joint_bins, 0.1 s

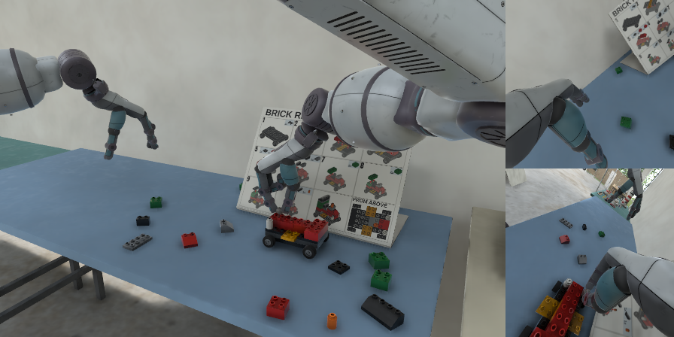R joints 72 38 -81 93 88 -55 -50, 613 -45 74, 2 -6 -100, -9 99 -6, 2, tips 22 41 153, 24 71 155, 9 55 78. L joints 9 57 -5 120 42 -64 24, 558 403 164, -1 1 -100, -99 10 1, 119, tips 21 14 152, 30 -130 154, 6 -130 154. Torso joints 535. Base. Camera -119 -468 447, 79 53 -31, 56 -83 -1

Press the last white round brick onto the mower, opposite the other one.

128 128 128 128 128 128 128 0 128 128 128 128 128 128 128 128 128 128 128 128 128 128 128 128 255 128 128 128 128 128 128 128 128 128 128 128 128 128
